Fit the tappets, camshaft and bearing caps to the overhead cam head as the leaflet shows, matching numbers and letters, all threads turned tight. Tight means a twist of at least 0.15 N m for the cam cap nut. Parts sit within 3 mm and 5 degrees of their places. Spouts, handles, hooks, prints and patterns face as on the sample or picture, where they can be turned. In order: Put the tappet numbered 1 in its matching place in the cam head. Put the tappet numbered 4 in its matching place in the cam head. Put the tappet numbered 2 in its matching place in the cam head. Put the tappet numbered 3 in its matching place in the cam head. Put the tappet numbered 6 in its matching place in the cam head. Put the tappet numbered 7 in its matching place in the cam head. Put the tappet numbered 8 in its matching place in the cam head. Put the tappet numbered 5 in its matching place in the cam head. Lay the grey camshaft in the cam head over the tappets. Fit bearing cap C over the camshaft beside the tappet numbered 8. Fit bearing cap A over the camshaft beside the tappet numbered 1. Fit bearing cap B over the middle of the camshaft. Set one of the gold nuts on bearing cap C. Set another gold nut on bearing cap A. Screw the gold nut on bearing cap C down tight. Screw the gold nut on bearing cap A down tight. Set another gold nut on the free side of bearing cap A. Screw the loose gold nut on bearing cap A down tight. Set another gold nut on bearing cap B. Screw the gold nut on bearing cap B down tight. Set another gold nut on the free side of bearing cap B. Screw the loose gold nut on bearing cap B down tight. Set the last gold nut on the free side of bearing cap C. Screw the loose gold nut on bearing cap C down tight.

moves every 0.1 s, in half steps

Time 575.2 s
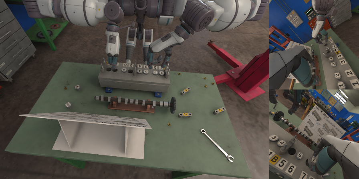C553 R474625390490600501492500400014t522534653i524580655m509556579e369574445 L532608370502600491597500523025t522474653i522410655m508446593e652564436

L532500496500462500500e525508526
L531498497498462499500e522506523
L530498499498464499500e520514519
L531500497500464500500
L531502497500462500500
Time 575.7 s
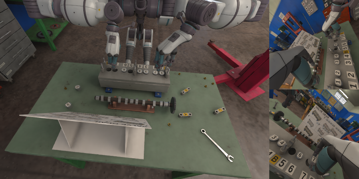C553 R474625391490600501492500400014t522534653i524580655m509556579e369575445 L540608369505600492584500555025t522474653i522410655m508446593e658567442

L533500498500462500500e514514514
L531500500498462499500e512516510
L533502498498462499500
L531502500498464499500
L530502501501464498500
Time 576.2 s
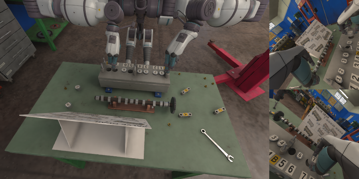C553 R474625390490600501492500400014t522534653i524580655m509556579e369574445 L549608369507600494559500580025t522474653i522410655m508446593e661569446

L530500501501462498500
L531500500500462500500e505508504
L532500503498462499500e504514501
L533502504500464497500e502504501
L532500503501464498500
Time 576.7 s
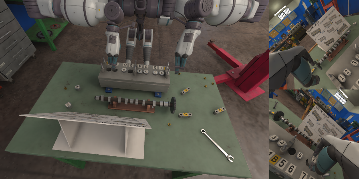C553 R474625390490600501492500400014t522534653i524580655m509556579e369575445 L558608370509600497528500596025t522474653i522410655m508446593e663571448

L526500503500466500500
L520502504500474497500
L514502501500484497500
L506500499
hold
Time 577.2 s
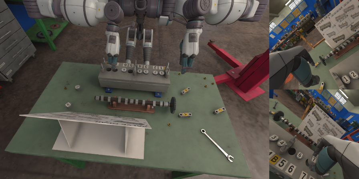C553 R474625390490600501492500400014t522534653i524580655m509556579e369574445 L563608370510600499508500600025t522474653i522410655m508446593e663570448

hold
R497516500500498497500
R496532499500496497500
R496528499
R498516499
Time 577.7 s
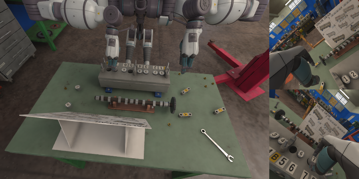C553 R473629390491600500494500400014t522534653i524580655m509556579e368578446 L563608370510600499508500600025t522474653i522410655m508446593e662570448

R500510500
R502510501t502511498
R500510500
R498510499
hold
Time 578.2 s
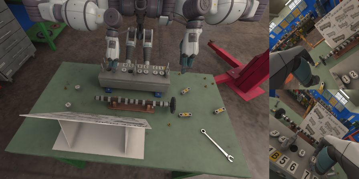C553 R473631390491600500494500400014t523533653i524579654m509556579e368579446 L563608370510600499508500600025t522474653i522410655m508446593e662570448

R500502500
hold
hold
Rt500506499i500495499
Rt500501500i500501500
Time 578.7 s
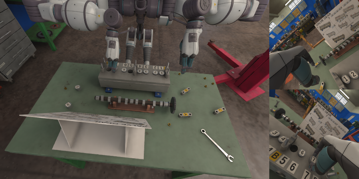C553 R473631390491600500494500400015t523532653i523579654m509556579e368579446 L563608370510600499508500600025t522474653i522410655m508446593e662570448

Rt500499500
Ri500501500
Rt500499500i500501500
Ri500502500
Rt500495500i499506500m500500501
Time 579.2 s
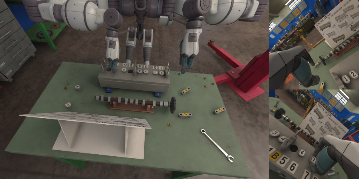C553 R473632390491600500493500400017t523531653i523581654m509556579e368579446 L563608370510600499508500600025t522474653i522410655m508446593e662570448

Rt500492499i499511500m500499506
Rt499492499i498512500m500498509
Rt499496500i498510500m500498509
Rt499501500i499507500m499500507
Rm499501505
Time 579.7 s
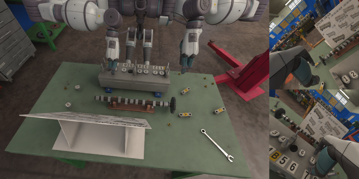C553 R473632390491600500493500400030t522524653i521595654m509554590e368579446 L563608370510600499508500600025t522474653i522410655m508446593e662570448

Ri500501500
Ri500499501m500500502
Ri500498501
Ri500497501
Ri500497500
R500504500i500496500
Ri500495500
hold
Ri501495499
hold
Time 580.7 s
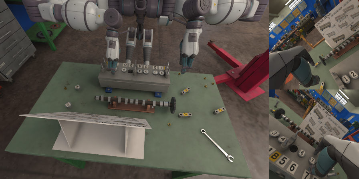C553 R473632390491600500493499400027t521525653i522591655m508554593e368579446 L563608370510600499508500600025t522474653i522410655m508446593e662570448

Ri500496499
Ri500497500
R500494500
R500480500503498500500e499484504
R497466479503490500500i500501500e495484509
R492460447500478500500e491488514
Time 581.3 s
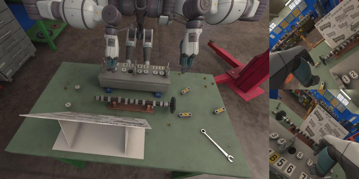C553 R473627387491600501499500400026t522525653i522589655m508554593e367577447 L563608371510600499508500600025t522474653i522410655m508446593e662570448

R487474419500470500500i500502500e491502511
R478494404498466499500e488518511
R468512401498466499500e484528513
R458516400498466499500e488524511
R448514405498466499500
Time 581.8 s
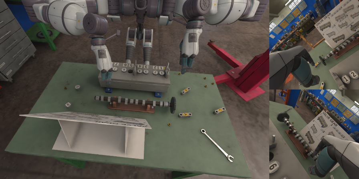C553 R465626362491600498529501404027t521525653i522590655m508554593e365581449 L563608370510600499508500600025t522474653i522410655m508446593e663570448

R439516413497464497500
R428520424497464497500
R416518433498466499500
R408516445498466499500e481522523
R404516457498466499500e480516527
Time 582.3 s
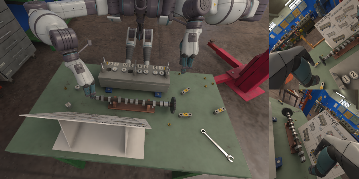C553 R444631344493600495559500419027t521525653i522590655m508554593e361587453 L563608370510600499508500600025t522474653i522410655m508446593e663570448

R398514470498466499500
R394514480498466499500
R394524490500466500500
R397528495500466500500e488522518
R419532501499472502500e490516515
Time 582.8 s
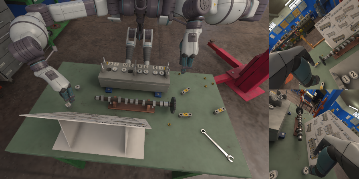C553 R417637340495600493581499441027t521525653i522590655m508554593e357593460 L563608370510600499508500600025t522474653i522410655m508446593e663570448

R455536501499482502500
R486528501
R499514502502496501500
hold
R501500498
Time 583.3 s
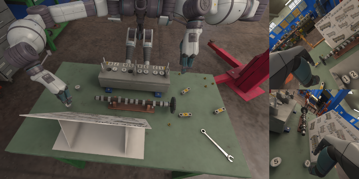C553 R413641341495600492584500446027t521525653i522590655m508554593e356596461 L563608370510600499508500600025t522474653i522410655m508446593e663570448

hold
hold
hold
R500522500500502500500
R500544500
R499560502500504500500
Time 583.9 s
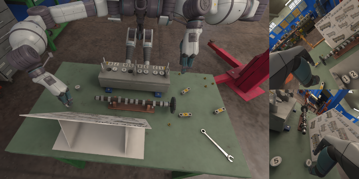C553 R413646340495600493584500446027t521525653i522590655m508554593e356598461 L563608371510600499508500600025t522474653i522410655m508446593e662570448

R498556499e496512507
R500542500
R500522500
hold
R500502500
